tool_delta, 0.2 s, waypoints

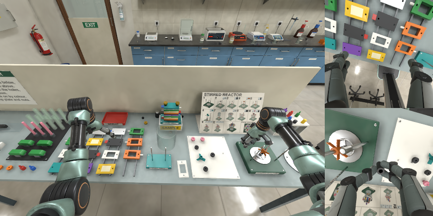R 486 665 424, -5 100 -1, -97 -5 -22, 6, tips 0 -12 145, 12 12 147, -12 11 146. L -332 592 405, 0 100 0, 98 0 21, 126, tips 0 75 145, 12 -74 147, -12 -74 147. Base. Head -12 42. Camera 795, 0 67 74, 100 0 0

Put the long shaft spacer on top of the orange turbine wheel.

R515459462500500511494t500504498i500496499m500498499 L500500500 B500500500
